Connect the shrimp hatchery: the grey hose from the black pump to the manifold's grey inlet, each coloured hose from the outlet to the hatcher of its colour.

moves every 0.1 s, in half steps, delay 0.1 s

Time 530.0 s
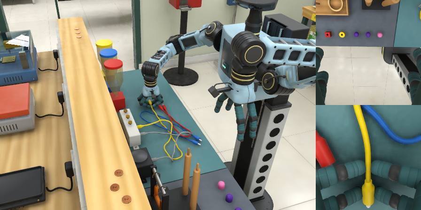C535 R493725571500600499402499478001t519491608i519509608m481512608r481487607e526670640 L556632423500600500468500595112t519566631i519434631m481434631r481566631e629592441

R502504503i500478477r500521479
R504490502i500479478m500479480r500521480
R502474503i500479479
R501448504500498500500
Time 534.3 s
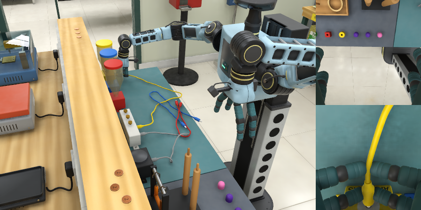C535 R448720636482598494531500405000t519492607i519508607m481511607r481488607e533654654 L556631424500600500468500595112t519566631i519434631m481434631r481566631e629592441

R486498495
R486496495e498494501
R484494495500500497500
R478494494502500489500
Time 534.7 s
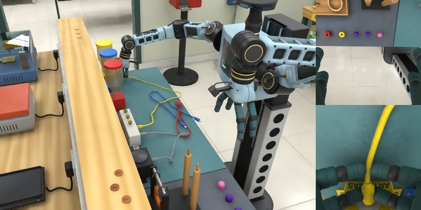C535 R447720636474596492531500405000t519492606i519508607m481512607r481488607e534653656 L556631424500600500468500595112t519566631i519434631m481434631r481566631e629592441

R476494490503500488500
R476496490r500520481
R476498490
hold
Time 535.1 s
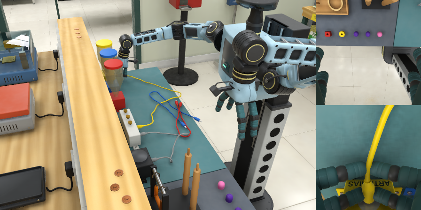C535 R445719635478597493531500405000t519492606i519508607m481512608r481488607e531655652 L557631424500600500468500595112t519566631i519434631m481434631r481566631e629592441

R483500493
hold
hold
hold
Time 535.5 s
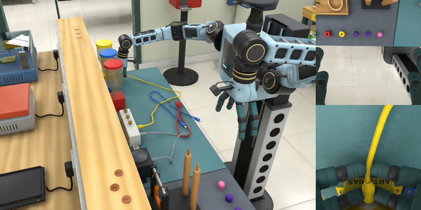C535 R445719635479597493531500405000t519492606i519508607m481512608r481488607e530655652 L557631424500600500468500595112t519566631i519434631m481434631r481566631e629592441

R492500496
R502500499
R506500501
R508500501
R507500500
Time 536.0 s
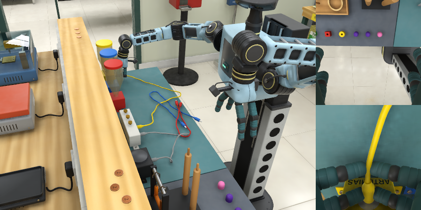C535 R445719635478597493531500405000t519492606i519508607m481512608r481488607e531654654 L556631424500600500468500595112t519566631i519434631m481434631r481566631e629592441

hold
hold
hold
Rt500513489i500479480m500480480
Rt500507495i500486489m500486488r500514489
